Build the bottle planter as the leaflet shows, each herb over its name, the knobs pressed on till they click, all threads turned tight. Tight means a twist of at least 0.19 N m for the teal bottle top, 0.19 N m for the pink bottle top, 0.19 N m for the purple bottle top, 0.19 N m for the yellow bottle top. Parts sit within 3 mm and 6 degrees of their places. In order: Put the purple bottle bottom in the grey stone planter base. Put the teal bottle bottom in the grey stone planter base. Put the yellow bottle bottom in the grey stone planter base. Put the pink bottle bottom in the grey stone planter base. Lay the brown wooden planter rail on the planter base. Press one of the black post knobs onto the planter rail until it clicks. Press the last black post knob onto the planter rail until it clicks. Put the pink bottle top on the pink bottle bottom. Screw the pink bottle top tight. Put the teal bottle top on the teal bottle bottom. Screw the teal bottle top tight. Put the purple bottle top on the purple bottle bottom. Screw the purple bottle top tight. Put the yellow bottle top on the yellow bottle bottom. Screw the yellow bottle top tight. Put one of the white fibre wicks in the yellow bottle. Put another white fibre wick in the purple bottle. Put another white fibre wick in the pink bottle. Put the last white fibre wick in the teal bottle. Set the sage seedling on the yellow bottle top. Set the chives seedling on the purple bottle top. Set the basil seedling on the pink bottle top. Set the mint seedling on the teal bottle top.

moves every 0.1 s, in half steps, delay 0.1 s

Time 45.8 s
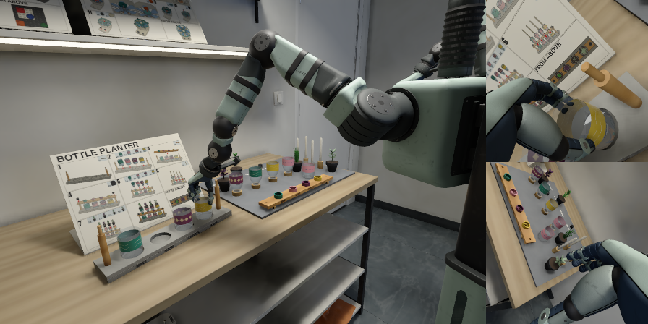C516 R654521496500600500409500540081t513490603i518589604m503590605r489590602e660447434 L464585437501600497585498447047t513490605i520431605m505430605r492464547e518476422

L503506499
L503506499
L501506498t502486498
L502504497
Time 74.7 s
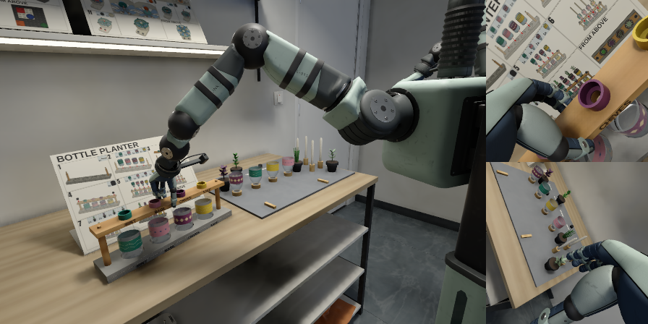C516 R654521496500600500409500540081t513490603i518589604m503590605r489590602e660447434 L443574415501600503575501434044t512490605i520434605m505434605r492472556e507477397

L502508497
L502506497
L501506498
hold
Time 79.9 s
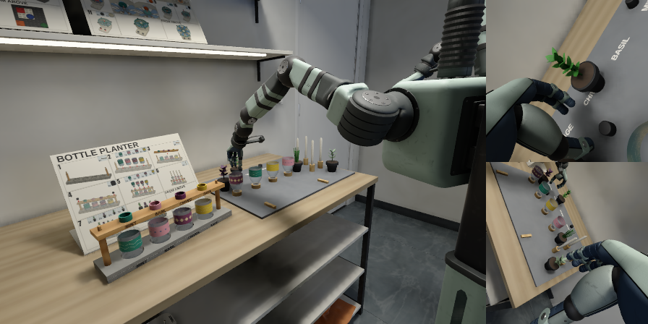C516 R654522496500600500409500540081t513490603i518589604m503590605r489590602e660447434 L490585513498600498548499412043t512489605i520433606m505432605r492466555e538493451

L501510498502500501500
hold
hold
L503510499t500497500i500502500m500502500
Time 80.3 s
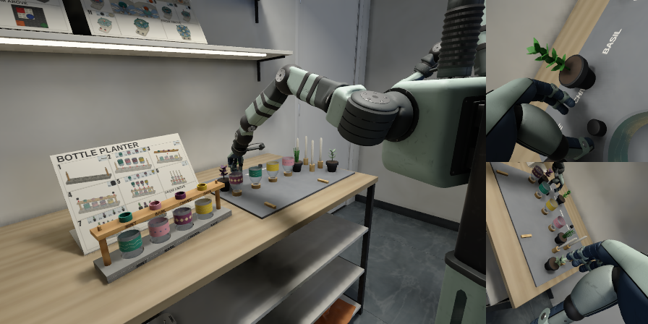C516 R654521496500600500409500540081t513490603i518589604m503590605r489590602e660447434 L490588513498600499548500412043t512489605i520433606m505432605r492466555e538494452

L503522499t500494500i500505500m500505500
L502528497t500494500i500505500m500505500
L501528496t500495500i500506500m500505500
L499526497t500495500i500506500m500505500
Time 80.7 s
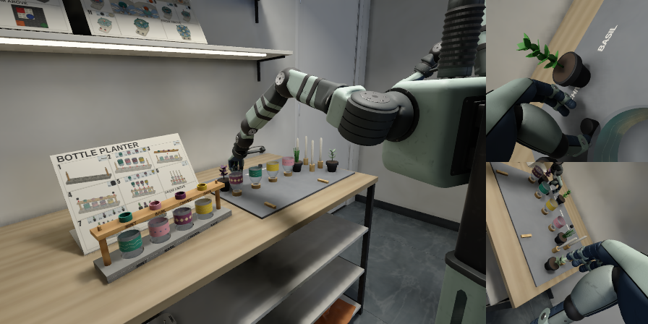C516 R654522496500600500409500540081t513490603i518589604m503590605r489590602e660447434 L490593513498600498548500412034t513484605i520438606m505437605r492466555e537498453

L501522498t500496500i500506500m500505500
L501516498t500496500i500506500m500505500
L501510498t500495500i500506500m500506500
Lt500495500i500506500m500506500
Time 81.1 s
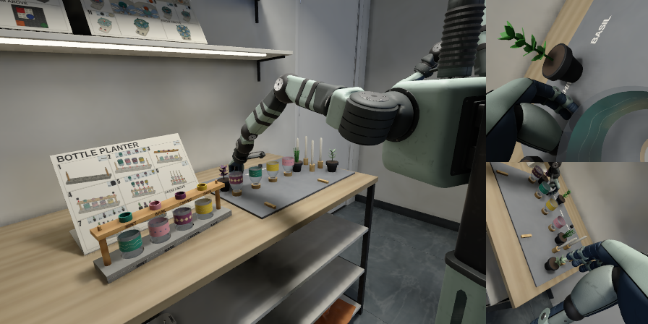C516 R654521496500600500409500540081t513490603i518589604m503590605r489590602e660447434 L490598513498600498548500412022t513479605i520445606m505443606r492466555e537501453

Lt500495500i500507500m500506500
Lt500499499i500502499m500501499
Lt501488496i499506497m500505497r500500499
Lt502477492i498510496m500509496r500500497
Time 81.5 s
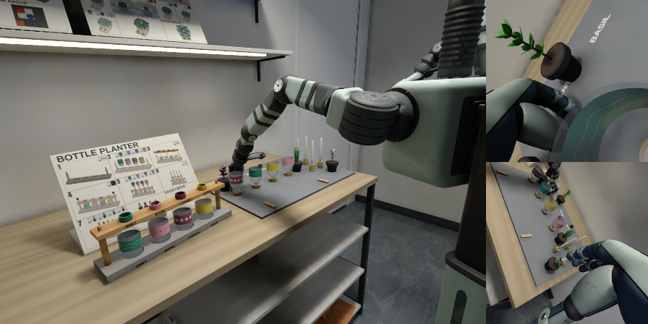C516 R654521496500600500409500540081t513490603i518589604m503590605r489590602e660447434 L490598513498600499548500412017t513478605i521449606m505447606r492466555e537501453

Lt503471488i497513495m499513494
Li497513495r500500498
Li497514495r500500498
Lr500503500
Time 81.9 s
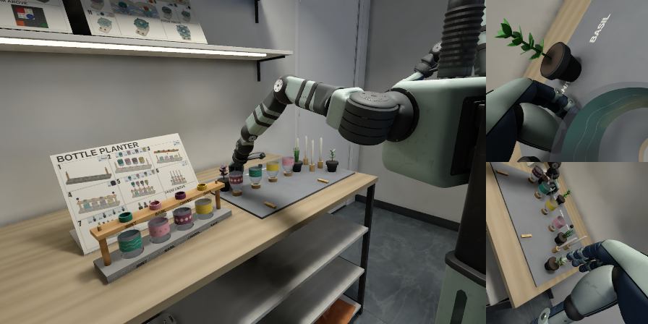C516 R654521496500600500409500540081t513490603i518589604m503590605r489590602e660447434 L490598513498600499548500412013t512474604i520449605m504448605r492466553e537501453

hold
Lt503474489i497515494r500503501
Lr500502502
Lm501513494r500502502
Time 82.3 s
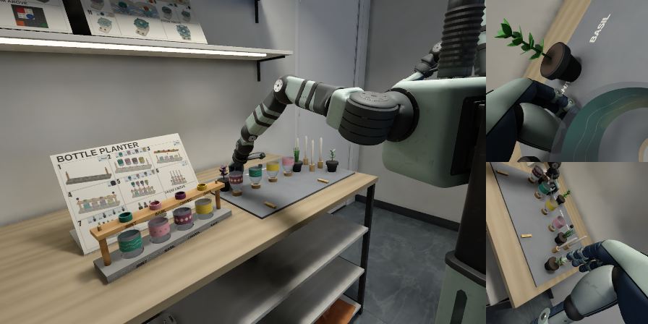C516 R654521496500600500409500540081t513490603i518589604m503590605r489590602e660447434 L490598513498600499548500412013t512474604i520449606m504448605r492470553e537501453

Lr501502503
hold
hold
hold
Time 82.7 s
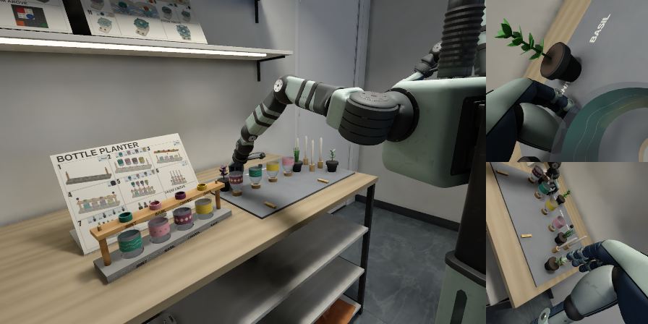C516 R654521496500600500409500540081t513490603i518589604m503590605r489590602e660447434 L490598513498600499548500412013t512474604i520449606m505447605r492472556e537501453

hold
L501464498500498500500
L501428496500496500500
L500406493502488501500
L497398486500480500500e530432484
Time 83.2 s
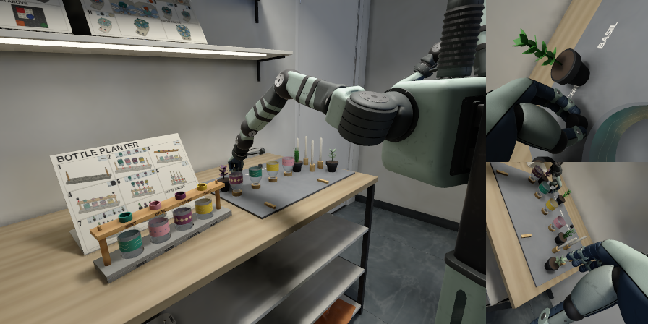C516 R654522496500600500409500540081t513490603i518589604m503590605r489590602e660447434 L490591513498600499549500413013t512474604i520449606m505447605r493472556e538496452

L490398476500478500500e528436480
L482404466500478500500
L472412452500476500500
L466422440498476499500
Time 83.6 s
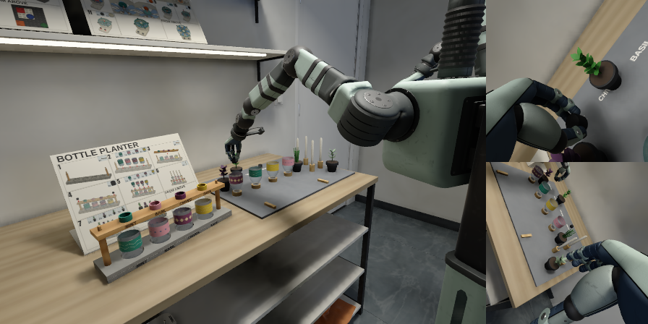C516 R654522496500600500409500540081t513490603i518589604m503590605r489590602e660447434 L488569509498600499562500421013t512474604i520449606m505447605r493472556e544480447

L460436427498476499500
L456448419500476500500
L452460414500476500500
L449472412500478500500
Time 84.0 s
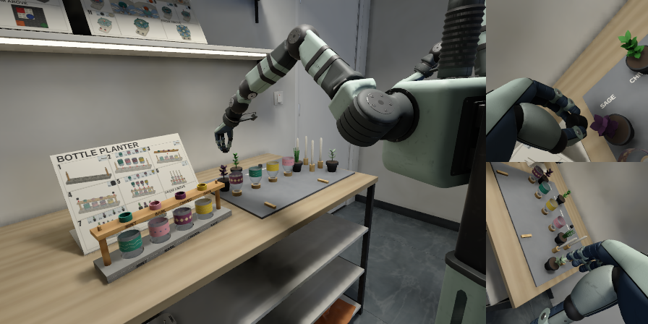C516 R654521496500600500409500540081t513490603i518589604m503590605r489590602e660447434 L479555494498600498575500434013t512474604i520449606m505447605r493472556e544469438

L448480409500476500500
L450486410500476500500
L449492407498476499500
L448496406497476501500
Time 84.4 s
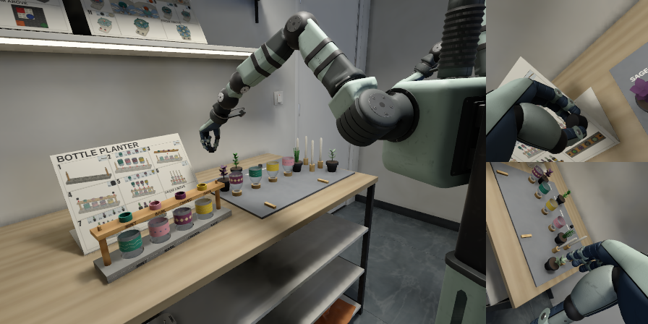C516 R654521496500600500409500540081t513490603i518589604m503590605r489590602e660447434 L468550475499600498586500448013t512474604i520449606m505447605r493472556e541464431

L448498406499476502500
L449502407500478500500
L449504407500478500500
L450504410500476500500
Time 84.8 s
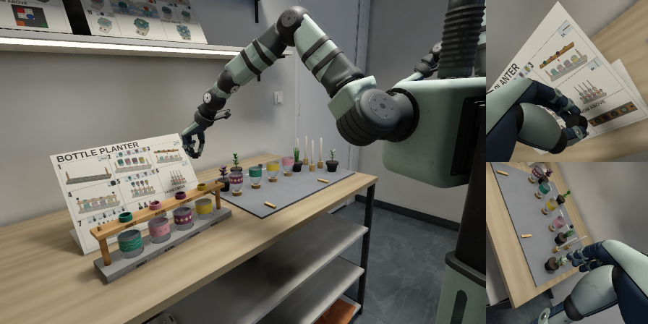C516 R654521496500600500409500540081t513490603i518589604m503590605r489590602e660447434 L456550455499600497593500464013t512474604i520449606m505447605r493472556e535463424

L449508407499476502500
L450510410499476502500
L450510410500476500500
L450512410500478500500
